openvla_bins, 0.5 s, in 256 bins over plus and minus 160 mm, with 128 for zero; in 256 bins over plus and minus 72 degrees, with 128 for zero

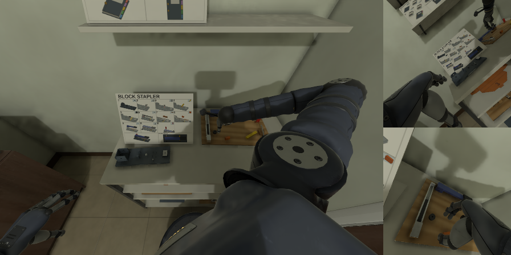R 158 0 724, 0 65 76, 29 -73 62, 43, tips 15 18 124, 24 76 126, 7 75 126, -10 40 66, -21 39 60. L -414 287 428, 7 27 96, -15 95 -26, 96, tips 15 12 123, 21 -106 124, 4 -106 125, -13 -107 122, -28 -104 102. Base. Head -41 49. Camera 1468, 0 -65 -76

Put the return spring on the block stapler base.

206 85 157 128 136 138 113 128 128 128 128 128 128 128 128 128 128 128 128 128 128 128 128 128 128 128 128 128 255 128 128 128 128 128 128 128 128 128 128 128 128 128 128 128 128 128 128 128 128
